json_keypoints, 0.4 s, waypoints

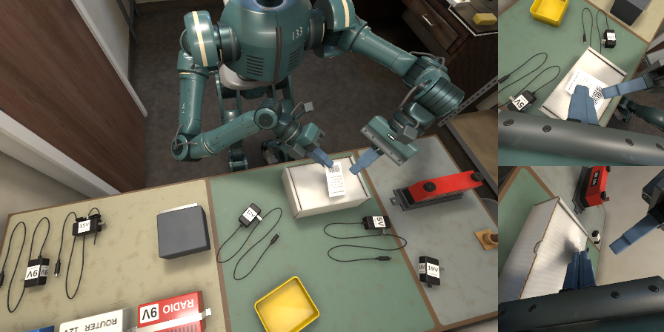R 488 45 136, 59 66 -47, 31 35 88, 0. L 535 87 178, 23 -57 -79, -93 -38 0, 0. Base. Camera 706 -229 679, -43 11 -90, 24 97 1
{"right": {"points": [417.1, -34.4, 191.5, 484.7, 41.2, 126.5, 491.0, 48.3, 144.5]}, "left": {"points": [507.5, 155.4, 272.1, 525.9, 83.1, 177.6, 544.4, 90.7, 177.6]}, "base": [0.0, 0.0, 0.000]}

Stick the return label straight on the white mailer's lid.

{"right": {"points": [414.0, -39.6, 163.3, 482.2, 35.5, 98.4, 488.6, 42.6, 116.4]}, "left": {"points": [519.3, 124.5, 217.3, 537.7, 52.1, 122.9, 556.6, 59.8, 122.9]}}
